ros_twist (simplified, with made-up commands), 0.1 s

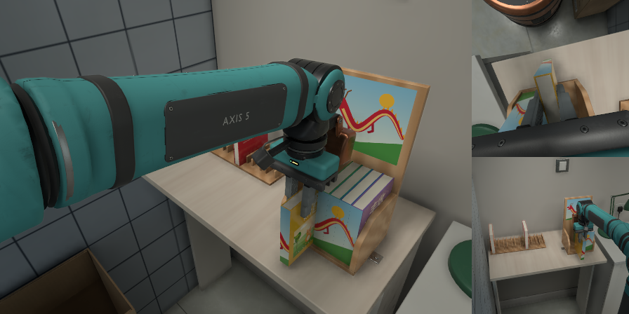R 383 -439 941, -4 4 -100, 83 56 -1, 22. Base. Camera -32 -271 1350, 82 -11 -55, -18 -98 -6

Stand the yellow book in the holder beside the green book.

twist: {linear: {x: 0.029, y: -0.035, z: -0.002}, angular: {x: 0.00, y: 0.00, z: 0.00}}
gripper: {position: 0.000}
cmd_vel: {linear: {x: 0.000, y: 0.000}, angular: {z: 0.00}}
